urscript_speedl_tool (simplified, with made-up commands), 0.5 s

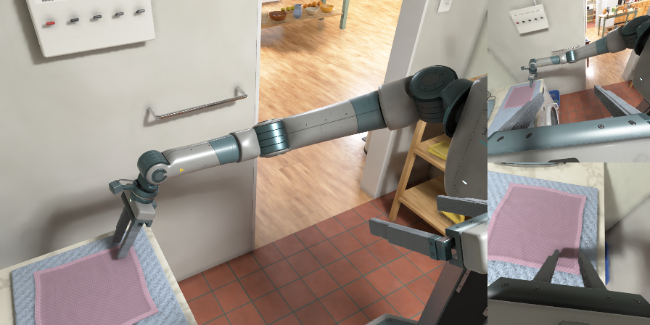R -338 829 739, -44 87 -23, -47 0 88, 50. L 265 431 449, -37 51 78, 91 3 42, 128. Camera 1763, 0 59 81, 100 0 0

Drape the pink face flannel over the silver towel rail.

right: speedl(in_tool([-0.005, -0.001, 0.008, 0.00, 0.00, 0.00]), a=5)
right: rq_move(156)
left: speedl(in_tool([0.000, 0.000, 0.000, 0.00, 0.00, 0.00]), a=5)
left: rq_move(0)
